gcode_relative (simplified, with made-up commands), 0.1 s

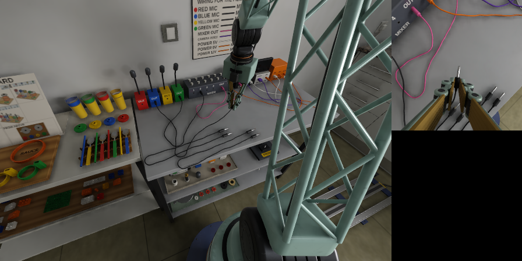R 583 -243 99, 3 -7 -100, -82 -57 2, 12. Base. Head -22 47. Camera 53 181 607, 63 -25 -74, -37 -93 0

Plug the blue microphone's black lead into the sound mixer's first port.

G91 G1 X13.3 Y10.5 Z1.9 A-0.2 B0.3 C4.3 S6.4
